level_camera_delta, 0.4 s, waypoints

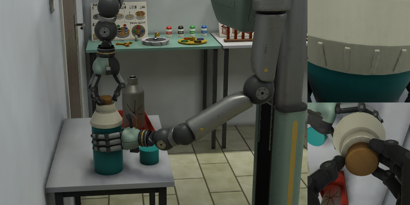R -171 528 1660, -3 100 -1, -97 -3 -23, 46, tips 0 -29 144, 23 22 146, 0 35 147, -23 25 146. L -190 675 1666, -93 9 36, 37 0 93, 92, tips 0 56 145, 23 -54 147, 0 -54 146, -23 -55 146. Base. Camera 801, -1 31 95, 100 2 0

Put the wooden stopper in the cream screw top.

R500473506497502501531t500482500i500523500m500515499r500521500 L500500500500500500485t500468499i500516501m500518501r500519500 B500500500
